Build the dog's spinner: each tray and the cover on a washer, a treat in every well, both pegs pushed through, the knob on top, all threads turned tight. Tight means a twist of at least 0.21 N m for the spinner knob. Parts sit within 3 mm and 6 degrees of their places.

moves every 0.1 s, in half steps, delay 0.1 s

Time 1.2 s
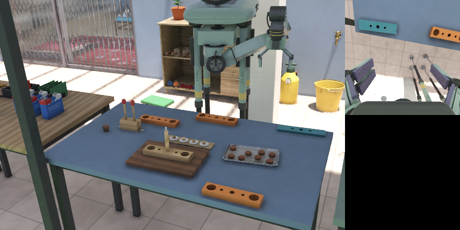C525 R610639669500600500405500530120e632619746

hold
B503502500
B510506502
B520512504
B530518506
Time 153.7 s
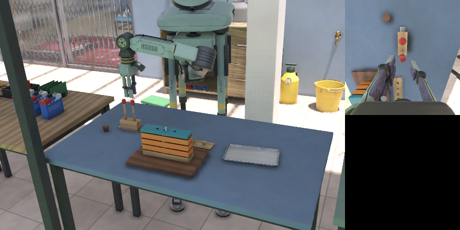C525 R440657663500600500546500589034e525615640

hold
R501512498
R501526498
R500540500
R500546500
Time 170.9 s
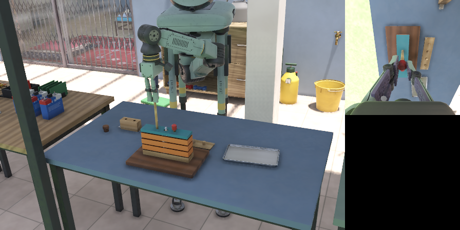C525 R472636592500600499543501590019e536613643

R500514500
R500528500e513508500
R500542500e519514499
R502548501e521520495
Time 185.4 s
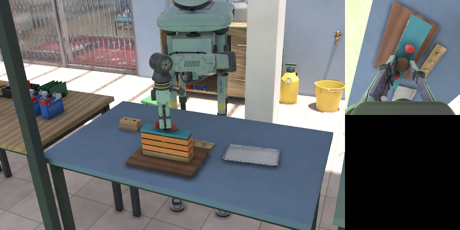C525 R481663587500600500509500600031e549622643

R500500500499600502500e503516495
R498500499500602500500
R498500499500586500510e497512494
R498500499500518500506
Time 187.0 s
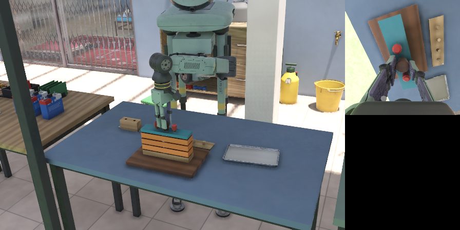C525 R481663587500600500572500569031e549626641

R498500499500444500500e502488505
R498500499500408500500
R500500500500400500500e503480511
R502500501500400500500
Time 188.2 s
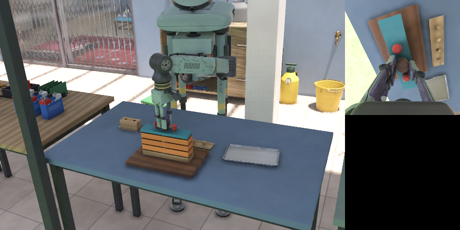C525 R481663587500600500572500569031e549626641

R498500499500444500500
R500500500500408500500
R500500500500402500500e501482507
R503500499500402500500
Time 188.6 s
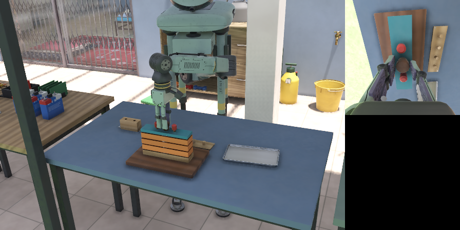C525 R481663587500600500541500591036e549625642

R500498500500408500500e500480509
R500500500500440500500
R500500500500476500500
hold
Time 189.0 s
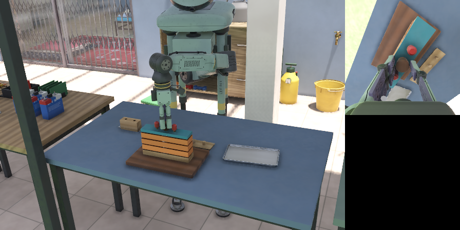C525 R481663587500600500489500599036e549621643

hold
R498500499500542500488
R500500500500582500500e501516494
R500500500500598500500
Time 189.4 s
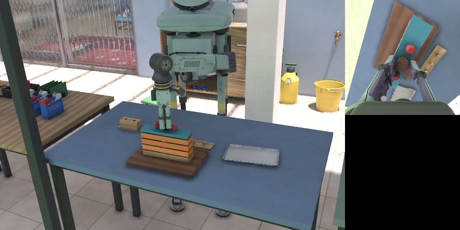C525 R481663587500600500509500600034e549623643

R500500500500598500500e501516494
R501500498500600500500
R501500498500586500505e500512496
R501500498500518500500
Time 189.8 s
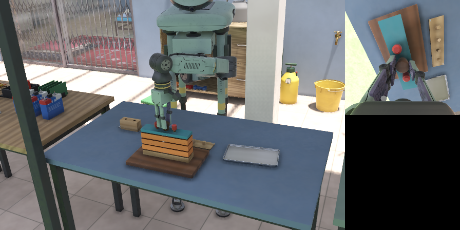C525 R481663587500600500572500569031e549626641

R501500498500448500500
R500500500500434500500e500488504
R500500500500452500500
R500500500500464500500
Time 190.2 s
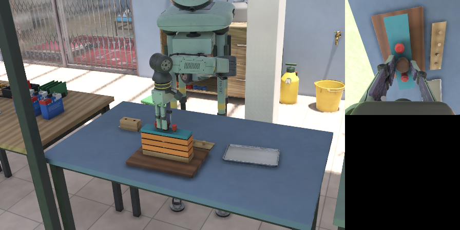C525 R481663587500600500553500585036e549626642

R500500500500466500500
R500500500500468500500e500490504
R500500500500464500500
R500498500500440500500
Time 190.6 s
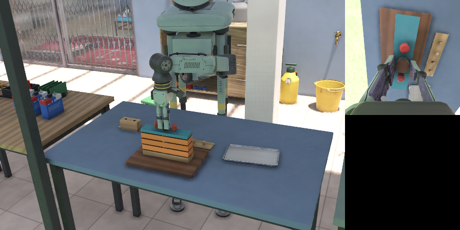C525 R481663587500600500530500595036e549624642

R500500500500428500488e502488505
R500500500500484500500
R500500500500556500500e501508498
R498500499500594500500
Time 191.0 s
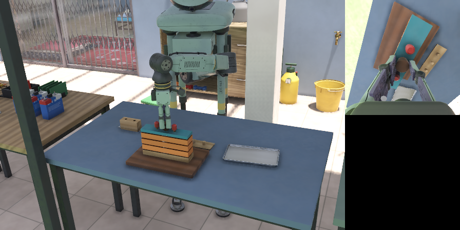C525 R481663587500600500509500600031e549623643

R498500499500600500500e499518493
R498500499499598502500
R500500500499590502510e501514494
R498500499500544500506
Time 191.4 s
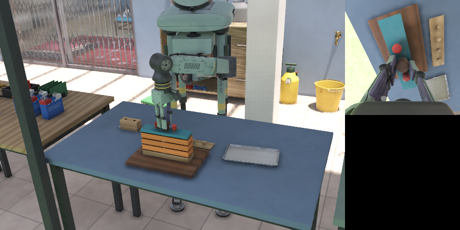C525 R481663587500600500572500569031e549627641

R500500500500496500500
R500500500500472500500
R500500500500466500500
R500500500500466500500e501492503
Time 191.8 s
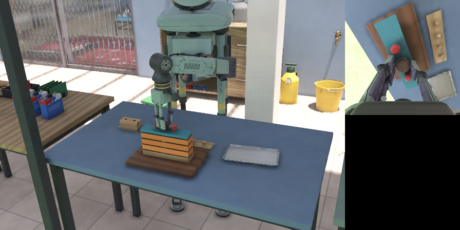C525 R481663587500600500572500570037e549627641

R500500500500462500500
R500500500500440500500e501484507
R500500500500416500500
R500500500500402500500
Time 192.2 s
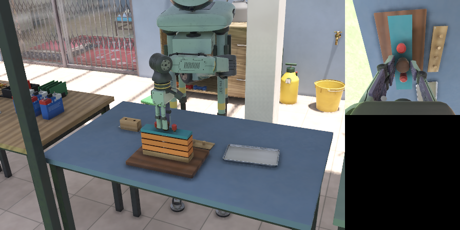C525 R481663587500600500541500591037e549625642

R500500500499414502488e502486505
R500500500500482500500
R502500501500556500500e501506498
R500500500500592500500
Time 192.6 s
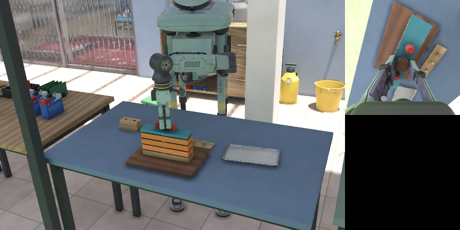C525 R481663587500600500508500600031e549623643

R500502500500600500500e501516494
R500502500500600500500
R498502499500588500506
R499502497500518500500e500502500
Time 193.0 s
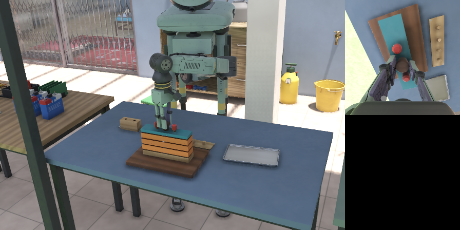C525 R481663587500600500572500569031e549626642

R499502497500448500500
R500500500500434500500
R499498502500452500500
R502500501500464500500e501492503
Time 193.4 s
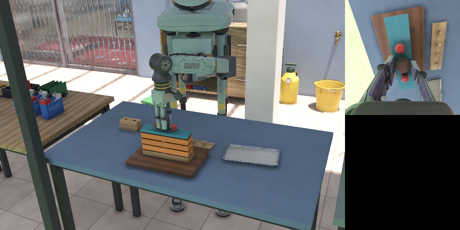C525 R481663587500600500553500585037e549626642

R500500500500466500500
R500500500500468500500
R500500500500464500500e500490504
R500500500500440500500
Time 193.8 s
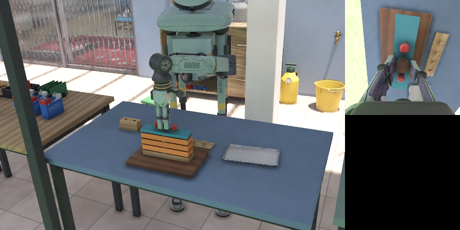C525 R481663587500600500530500595037e549625642

R500498500499430502488
R500500500499486502500e502496501
R500500500500556500500
R500500500500592500500e499514493
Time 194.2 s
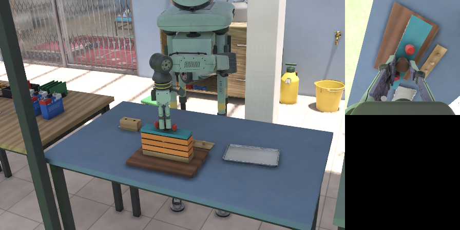C525 R481663587500600499508501600031e549623643

R500500500500602500500
R501500498500600500500e498518492
R501500498500586500510
R499500497500518500506e498500499
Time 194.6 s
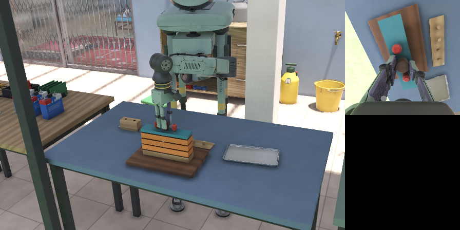C525 R481663587500600500572500569031e549627641

R499500497500444500500
R500500500500408500500e501482507
R499500502500400500500
R502500501500400500500e500478509
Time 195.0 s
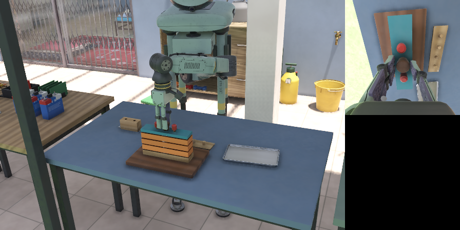C525 R481663587500600500542500591037e549626642

R500500500500412500488
R500500500500484500500
R500500500500556500500e500510496
R498500499500594500500
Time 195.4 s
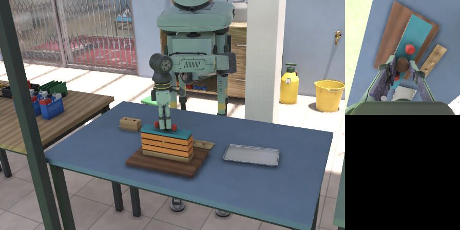C525 R481663587500600500509500600031e549623643

R498500499500600500500e499518493
R498500499502598501500
R498500499502586501510e500514496
R498500499500520500506
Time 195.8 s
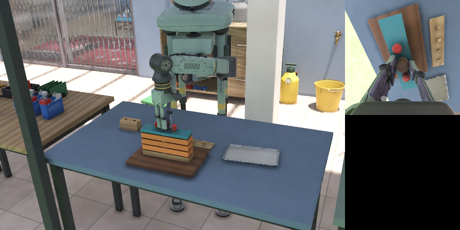C525 R481663587500600500572500569031e549627641

R500500500500444500500
R500500500500408500500e502484508
R500500500500400500500
R500500500500402500500e501478510
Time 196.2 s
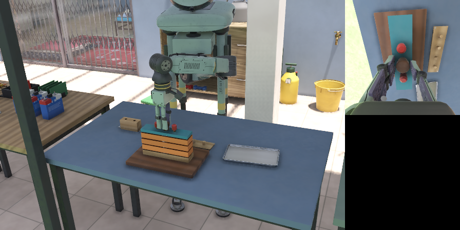C525 R481663587500600500541500591037e549626642

R500500500499414502488
R502500501500482500500
R500500500500556500500e500512496
R500500500500594500500
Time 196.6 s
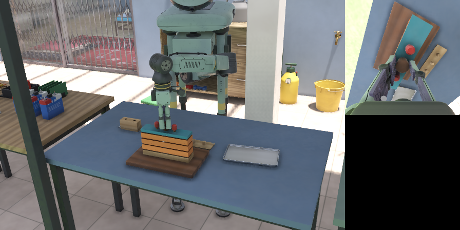C525 R481663587500600500509500600031e549623643

R500500500500600500500e499518493
R500500500500600500500
R500500500500586500510e498512495
R498500499500516500506
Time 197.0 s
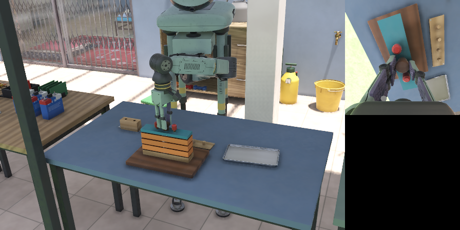C525 R481663587500600500572500569031e549627641

R500500500500444500500
R500500500500408500500e502482508
R500498500500402500500
R501498498500402500500e499482506
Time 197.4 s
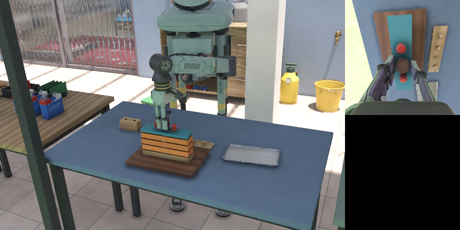C525 R481663587500600500541500591037e549626642

R500500500499408502500
R500500500500440500500e502486508
R500500500500480500500
hold
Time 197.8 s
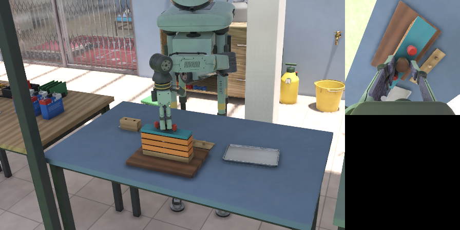C525 R481663587500600500489500599037e549623643

R500500500500500500500
R500500500500506500488
R500500500500540500500
R500500500500578500500e501516494
R500502500500596500500
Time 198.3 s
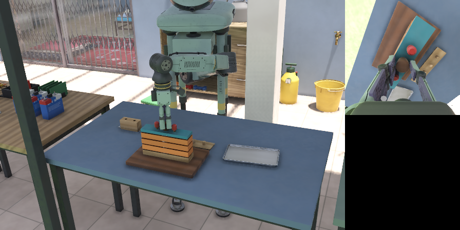C525 R481663587500600500501500600032e549623643

R501502498500600500500e499516493
R501500498500598500500
R501500498500584500510
R501500498500518500506e500502500
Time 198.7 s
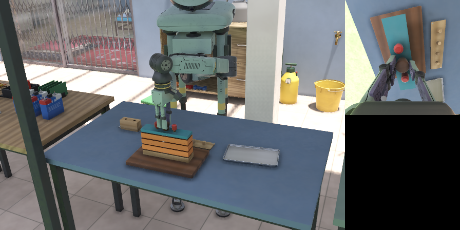C525 R481663587500600500566500575031e549627641

R500502500500444500500
R500500500500408500500e501482507
R500500500500402500500
R500500500500398500500e499480506
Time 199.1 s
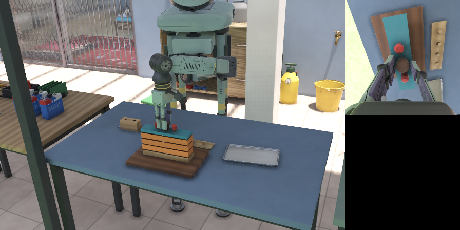C525 R481663587500600500550500587037e549626642

R500500500500414500488
R500498500500482500500
R500500500500556500500e501508498
R500500500500594500500
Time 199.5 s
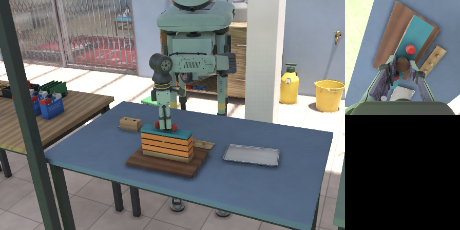C525 R481663587500600500502500600031e549624643

R500500500500598500500e501516494
R500500500500600500500
R500500500500586500510e498514495
R498500499502518501506
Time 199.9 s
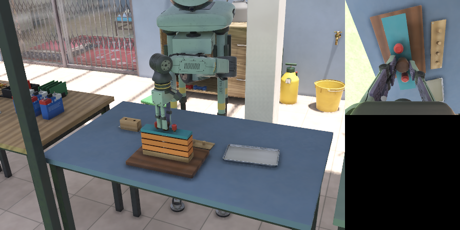C525 R481663587500600500566500575031e549627641

R498500499500444500500e500488504
R500500500500408500500
R502500501500400500500e502480508
R503500499500400500500
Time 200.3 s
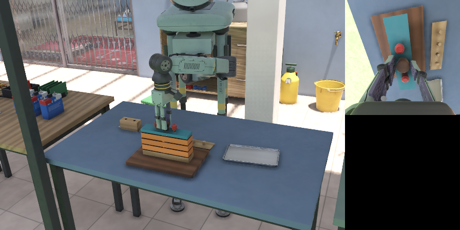C525 R481663587500600500549500587037e549626642

R500500500500414500488e501482507
R498500499500482500500
R500500500500556500500
R500500500499594502500e501518494
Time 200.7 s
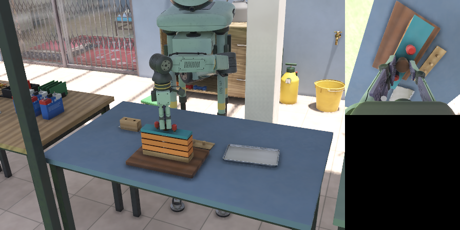C525 R481663587501600500502500600031e549623643

R500500500499602502500
R498500499500600500500e498514495
R498500499500586500510
R498500499500518500505
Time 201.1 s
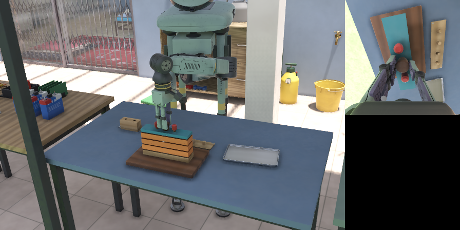C525 R481663587500600500566500575031e549627641

R498500499500444500500e500490504
R500500500500408500500
R502498501500402500500e502480508
R502500501500400500500
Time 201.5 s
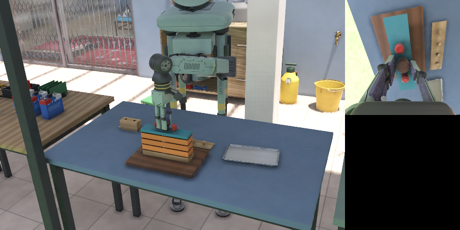C525 R480663587500600500550500587036e549626642

R500500500500412500488e501482507
R500500500500482500500
R500500500500554500500
R500500500500592500500e501516494
